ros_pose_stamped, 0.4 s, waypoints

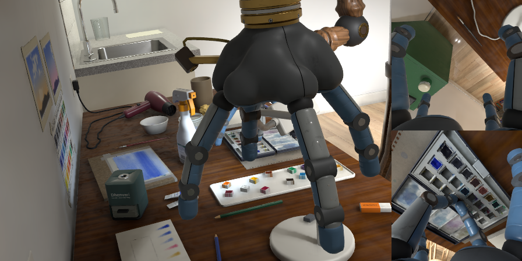R 440 -120 32, 0 0 -100, -2 -100 0, 1, tips 0 -12 177, 123 0 173, 0 9 176, -131 0 170. L 680 661 288, 0 0 -100, 0 -100 0, 195, tips 0 110 179, 110 0 179, 0 -110 179, -110 0 179. Base. Camera 848 1082 526, -17 -93 -34, -97 22 -12
right_pose: {position: {x: 0.4403, y: -0.1195, z: 0.0325}, orientation: {x: 1.000, y: -0.012, z: 0.002, w: 0.002}}
right_gripper: {position: 0.0007}
right_thumb: {thumb_x: 0.0000, thumb_y: -0.0117, thumb_z: 0.1773}
right_index: {index_x: 0.1228, index_y: 0.0000, index_z: 0.1733}
right_middle: {middle_x: 0.0000, middle_y: 0.0087, middle_z: 0.1758}
right_ring: {ring_x: -0.1307, ring_y: -0.0001, ring_z: 0.1699}
left_pose: {position: {x: 0.6801, y: 0.6613, z: 0.2884}, orientation: {x: 1.000, y: 0.000, z: -0.001, w: 0.000}}
left_gripper: {position: 0.1954}
left_thumb: {thumb_x: 0.0000, thumb_y: 0.1097, thumb_z: 0.1788}
left_index: {index_x: 0.1098, index_y: 0.0000, index_z: 0.1788}
left_middle: {middle_x: 0.0000, middle_y: -0.1098, middle_z: 0.1788}
left_ring: {ring_x: -0.1098, ring_y: 0.0000, ring_z: 0.1788}
base: {forward: 0.0000, left: 0.0000, turn_left: 0.000}

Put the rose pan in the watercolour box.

right_gripper: {position: 0.0230}
right_thumb: {thumb_x: 0.0000, thumb_y: -0.0213, thumb_z: 0.1787}
right_index: {index_x: 0.1456, index_y: 0.0000, index_z: 0.1579}
right_middle: {middle_x: 0.0000, middle_y: 0.0213, middle_z: 0.1788}
right_ring: {ring_x: -0.1463, ring_y: -0.0001, ring_z: 0.1577}
left_pose: {position: {x: 0.6801, y: 0.6612, z: 0.2886}, orientation: {x: 1.000, y: 0.000, z: -0.001, w: 0.000}}
base: {forward: 0.0000, left: -0.0001, turn_left: 0.000}
